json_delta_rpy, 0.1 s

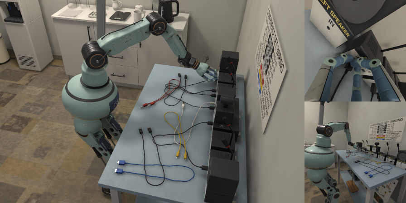R 637 374 54, 87 4 -49, 24 -90 35, 2, tips 0 -14 144, -3 -3 134, -4 9 142. Base. Camera 597 -1158 1027, -20 76 -62, 97 25 0

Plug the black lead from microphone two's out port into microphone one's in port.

{"arm": {"grip": 0.21, "thumb": {"thumb_x": 0.0, "thumb_y": -9.4, "thumb_z": 2.1}, "index": {"index_x": -2.4, "index_y": -1.3, "index_z": -0.1}, "middle": {"middle_x": 1.9, "middle_y": -1.7, "middle_z": -0.2}}}
